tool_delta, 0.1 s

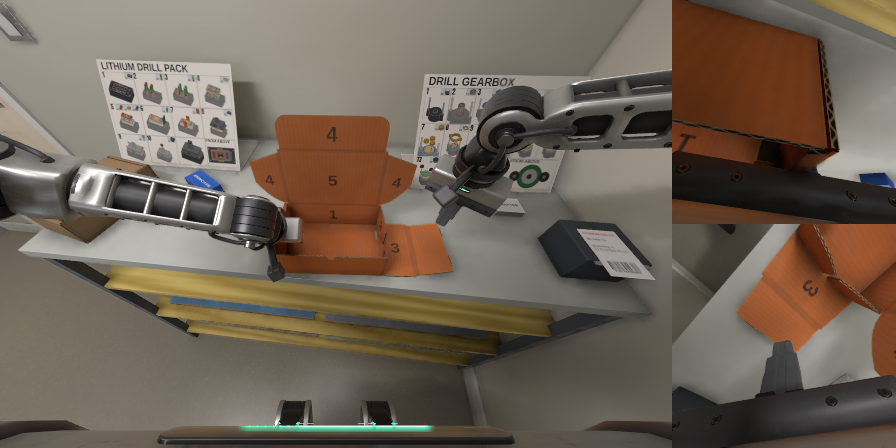R 215 336 298, 2 99 12, -81 -5 58, 0. L -125 437 329, 0 87 50, -100 -1 2, 10. Base. Head 0 50. Camera 1320, 0 77 64, 100 0 0

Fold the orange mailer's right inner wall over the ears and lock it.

R485490505498499481501 L501501503499498500499 E500499
